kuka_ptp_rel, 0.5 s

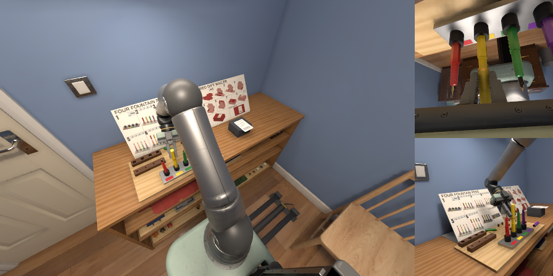R joints 2 37 0 94 10 93 9, 444 26 141, -68 19 -71, -26 -97 -2, 17. Torso joints 477. Base. Camera 1 107 690, 59 -37 -71, -53 -85 0

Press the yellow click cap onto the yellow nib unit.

PTP_REL {A1 -0.01, A2 0.76, A3 -0.01, A4 0.21, A5 0.00, A6 -0.96, A7 -0.17}
GRIP(8.3)
